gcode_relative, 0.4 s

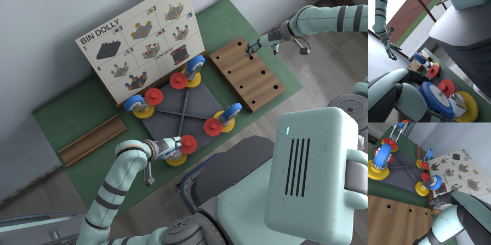R 382 -327 188, 0 0 -100, 58 82 0, 81, tips 13 -11 103, 21 89 104, 6 89 105. L 277 152 187, 0 0 -100, -1 100 0, 68, tips 13 0 105, 20 -80 105, 6 -81 105. Base. Camera 125 196 1089, 22 -15 -96, -57 -82 0

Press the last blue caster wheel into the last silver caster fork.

T1 G91 G1 X0.0 Y0.0 Z0.0 A0.0 B0.0 C0.0 S80.3
T2 G91 G1 X-1.5 Y0.5 Z-17.4 A-0.3 B-0.4 C0.5 S53.4
